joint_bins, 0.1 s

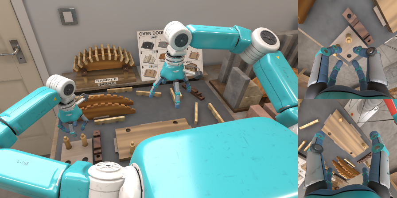R joints 117 29 -68 90 116 -97 0, 354 21 1111, 0 0 -100, 0 100 0, 126, tips 0 -73 123, 72 0 123, 0 72 123, -72 0 123. L joints 57 84 -45 113 -85 94 -48, 411 391 943, 0 0 -100, 0 -100 0, 40, tips 0 27 123, 26 0 123, 0 -26 123, -26 0 123. Torso joints 391. Base. Camera -170 248 1551, 74 -21 -64, -25 -97 3

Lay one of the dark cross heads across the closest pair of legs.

128 128 128 129 128 128 129 255 128 128 128 128 128 128 128 128 128 128 128 128 128 129 128 129 128 128 128 80 128 128 128 128 128 128 128 128 128 128 128 128 128 129 128 128
